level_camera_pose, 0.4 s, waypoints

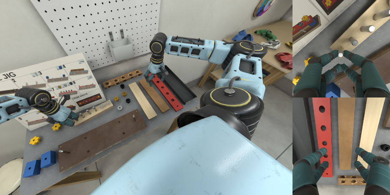R 53 456 441, 0 100 0, -86 0 -51, 63, tips 19 -40 131, 19 40 131, -19 40 131, -19 -39 131. L -388 519 205, 0 100 0, 99 0 -17, 5, tips 19 10 131, 19 -12 132, -19 -5 130, -19 5 130. Base. Camera 577, 0 82 57, 100 0 0
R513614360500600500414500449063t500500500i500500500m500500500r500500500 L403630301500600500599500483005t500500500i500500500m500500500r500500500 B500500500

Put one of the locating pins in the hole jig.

L404619300500600500599500483000t500484492i500528484m500521487r500479487
